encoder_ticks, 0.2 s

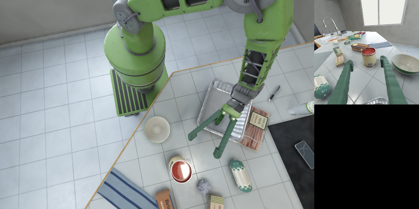R joints 46 50 101 103 -70 150, 249 -603 155, -68 -62 -40, -67 74 -1, 117. Torso joints 96. Camera 51 -498 769, 5 22 -97, 97 -23 0
2569,2621,3197,3223,1248,3754,117,96

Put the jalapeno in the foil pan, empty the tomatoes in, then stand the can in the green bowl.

2612,2640,3205,3156,1227,3786,139,96
